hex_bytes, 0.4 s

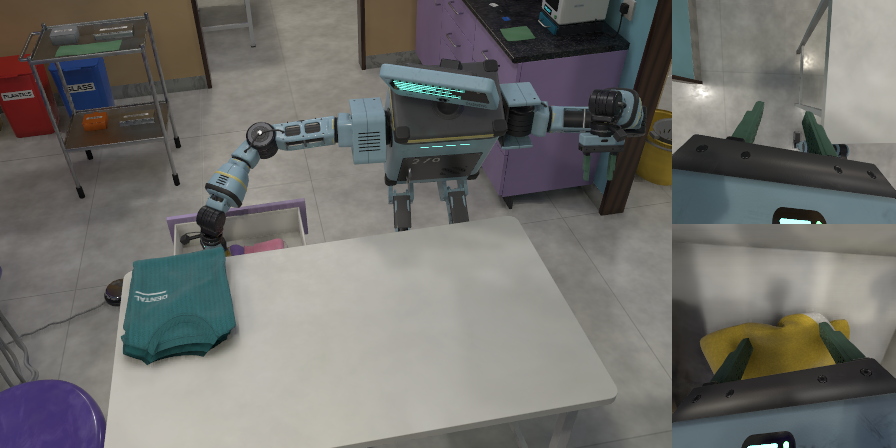R -480 1507 1544, -14 99 -7, -44 0 90, 94. L 696 1144 1500, -1 93 -37, -100 0 3, 55. Base. Camera 2172, -3 65 76, 100 5 0

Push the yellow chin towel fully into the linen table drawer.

7C08006BB80080080024B80080080080080080080E800800800
